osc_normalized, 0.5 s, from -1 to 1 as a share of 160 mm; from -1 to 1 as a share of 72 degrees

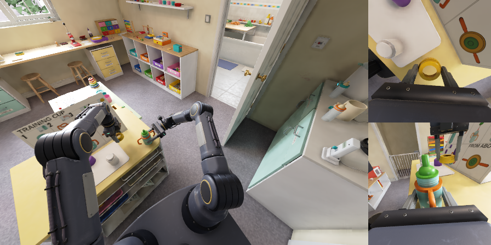R 567 -74 46, -7 98 -21, 100 7 0, 58. L 632 75 97, 0 0 -100, 93 -36 0, 59. Base. Camera 41 -42 730, 56 -35 -75, -53 -85 0

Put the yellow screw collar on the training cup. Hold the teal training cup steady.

[0.000, -0.002, 0.000, 0.000, 0.000, 0.000, 0.12, -0.119, -0.491, 0.234, 0.001, 0.000, 0.263, -0.01, 0.000, 0.000, 0.000]
